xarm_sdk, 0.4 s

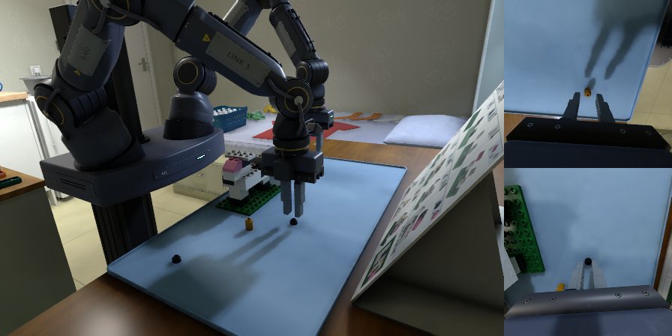R 532 -63 39, 0 0 -100, 100 0 0, 14. L 429 270 51, 0 0 -100, -100 0 0, 29. Base. Camera 801 -587 346, -53 77 -34, 83 55 -7
right.set_servo_cartesian([531.7, -63.1, 38.5, 180.0, 0.0, 90.1])
right.set_gripper_position(111)
left.set_servo_cartesian([429.0, 270.1, 50.9, -179.9, 0.0, -89.8])
left.set_gripper_position(228)
base.move(0.0, 0.0, 0.0)

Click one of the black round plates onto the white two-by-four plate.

right.set_servo_cartesian([532.1, -62.8, 24.7, 179.9, 0.0, 90.1])
